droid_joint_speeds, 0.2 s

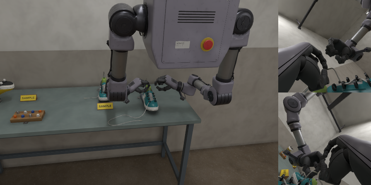R joints 0 4 87 108 -80 -113, 414 -16 974, 36 86 -37, -15 45 88, 6, tips 15 32 108, 22 61 109, 5 43 74, -11 40 66, -27 38 59. L joints 12 4 65 112 -85 -112, 450 17 949, 24 -91 -35, 3 37 -93, 0, tips 15 -37 108, 21 -49 110, 5 -45 63, -12 -43 56, -28 -40 50. Torso joints 587. Base. Camera -737 297 1496, 89 -16 -43, -17 -99 3

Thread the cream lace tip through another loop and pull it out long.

[0.35, -0.03, -0.94, 0.47, -0.50, -0.95, 0.94, 0.000, 0.000, 0.000, 0.000, 0.000, 0.000, 0.000, 0.000, 0.000, 0.000, 0.000, 0.000, 0.000, 0.000, 0.000, 0.56, -0.09, -0.94, 0.13, -0.70, -0.06, 1.00, 0.000, 0.000, 0.000, 0.000, 0.000, 0.000, 0.000, 0.000, 0.000, 0.000, 0.000, 0.000, 0.000, 0.000, 0.000, 0.000, 0.000, 0.000, 0.00]
